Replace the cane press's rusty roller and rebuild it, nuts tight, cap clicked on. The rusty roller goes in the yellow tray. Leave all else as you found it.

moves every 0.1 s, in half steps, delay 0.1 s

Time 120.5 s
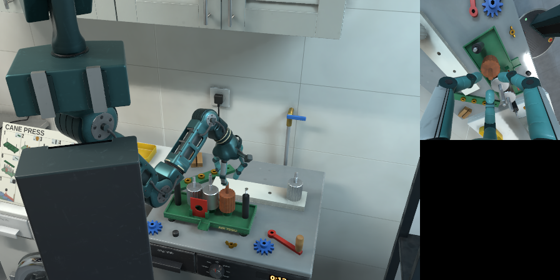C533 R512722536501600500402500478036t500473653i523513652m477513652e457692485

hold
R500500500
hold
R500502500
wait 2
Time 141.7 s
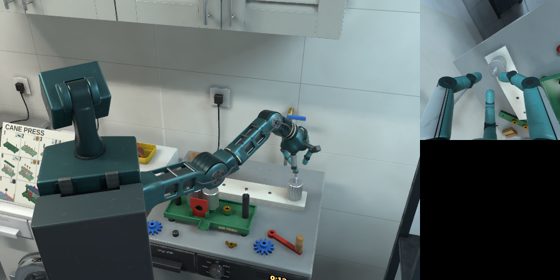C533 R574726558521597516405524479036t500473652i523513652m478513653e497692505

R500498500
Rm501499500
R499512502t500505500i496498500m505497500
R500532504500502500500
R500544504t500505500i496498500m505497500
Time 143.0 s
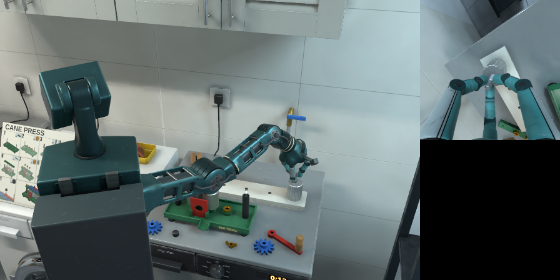C533 R574739559521597516405524480010t500487653i513507652m490506653e495697505

Rt500500499i495497500
Rt500506497i494497497m508496496
Rt500514493i487492491m517490489
Rt500515493i485491490m519489488
hold
Ri487493492m518489488
R500492500t500520489i479488485m526485481
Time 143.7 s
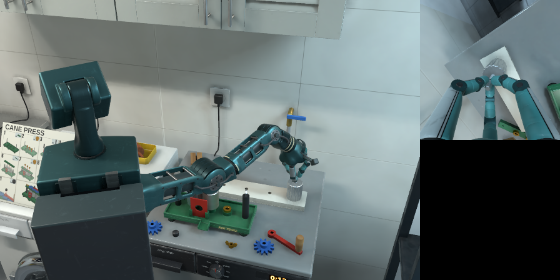C533 R575739559521597516405524480005t500489652i509505652m491505653e495697505

R500482500t500522487i477487483m528483478
R500472500i476487482m528483477
R500462500t500524484i474485479m531481473
R498460499t500527481i471484475m534479468
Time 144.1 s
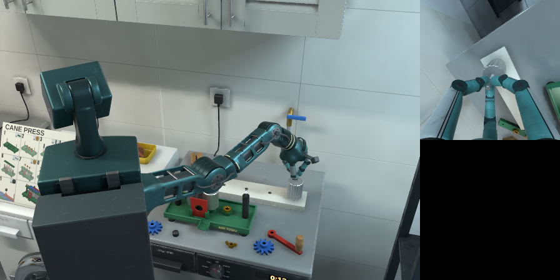C533 R575736559520597515405523480004t500490652i509505651m491505653e495696505

R494456499t500530479i468482472m537478464
R483458493500500500500m537478464
R467466482499500502500m536478464
R442478468498500504500m536478464
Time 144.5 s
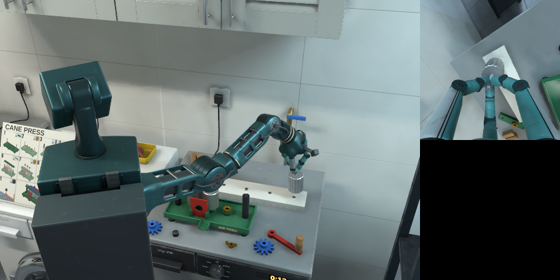C533 R572728557520597515405523480003t500490652i509505651m491505653e495698505

R422490455494500506500
R413502450494500506500
R419508451494500506500t499529479i468483472m536478464
R437508461t499529479i469483473m536478464
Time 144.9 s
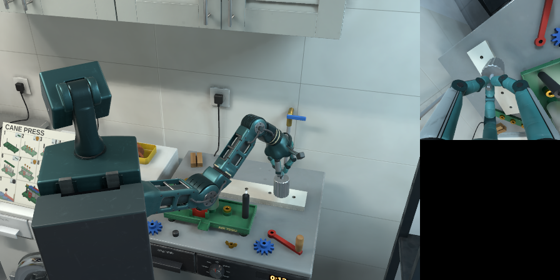C533 R556728548518598513404520479003t500490652i509505651m491505653e488714502

R457506474t499529479i469483473m536477464
R475502487498500504500t499529479i469483473m536477464
Rt499529480i468483473m536477464
Rt499529480i468483473m536477464
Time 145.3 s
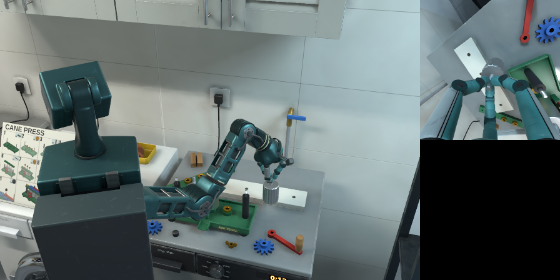C533 R550729545516598512404518479003t500490652i509505651m491505653e486719501

Rt499529480i468483473m536477464
Rt499529479i468483473m536477463
R499496497t499529479i469483473m536477463
R500496496t499529479i469483473m536477463
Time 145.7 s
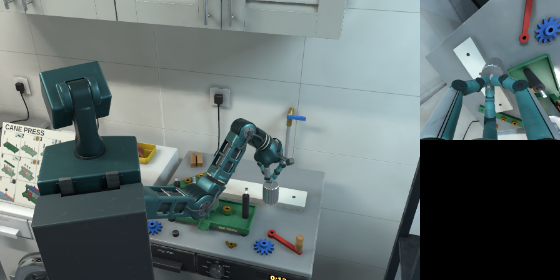C533 R550729545515598511404518479003t500490652i509505651m491505653e486718501

Rt499529479i469483473m536477463
Rt499529479i468483473m536477463
Rt499529479i469483473m536477463
Rt499529479i469483473m536477463
